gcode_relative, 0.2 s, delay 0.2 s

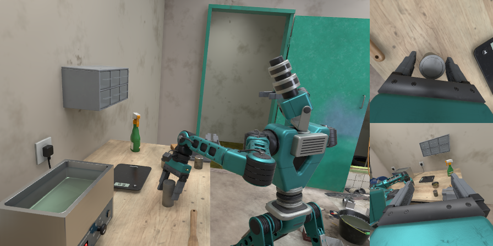R 275 -8 393, 26 96 -7, 96 -26 -6, 94. L 69 593 54, -12 36 -93, 95 30 0, 74. Camera -665 907 534, 87 -43 -25, -42 -90 8

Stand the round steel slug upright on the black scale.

T2 G91 G1 X7.4 Y-13.3 Z31.3 A0.0 B0.0 C-5.7 S79.7
